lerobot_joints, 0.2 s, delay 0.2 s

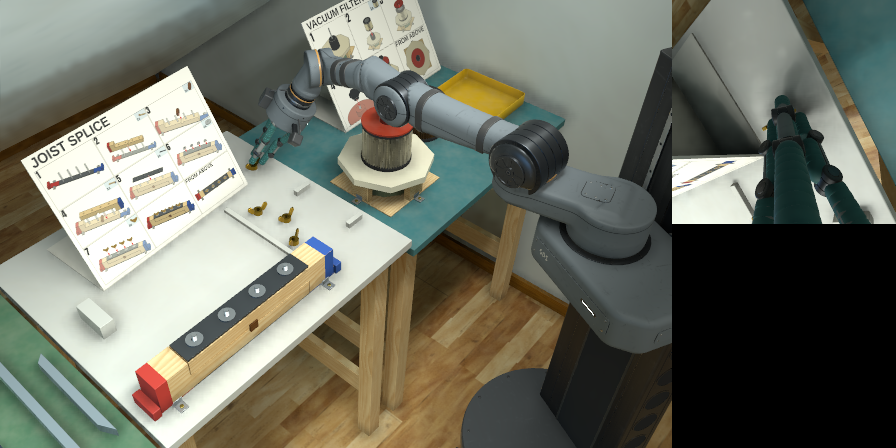R joints 52 15 86 20 9 60 -41, 500 -674 27, 47 -24 -85, -75 -61 -24, 17. Torso joints 709. Base. Camera 820 678 1107, -26 -68 -69, -93 36 -1
{"j1.pos": 51.6, "j2.pos": 15.5, "j3.pos": 86.3, "j4.pos": 19.8, "j5.pos": 9.3, "j6.pos": 60.3, "j7.pos": -40.8, "grip.pos": 13, "t1.pos": 708.7, "forward.pos": 0.0, "left.pos": 0.0, "turn_left.pos": 0.0}

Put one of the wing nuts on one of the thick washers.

{"j1.pos": 51.6, "j2.pos": 15.5, "j3.pos": 86.4, "j4.pos": 19.7, "j5.pos": 9.3, "j6.pos": 60.2, "j7.pos": -40.8, "grip.pos": 0, "t1.pos": 708.7, "forward.pos": -0.1, "left.pos": 0.2, "turn_left.pos": 0.0}
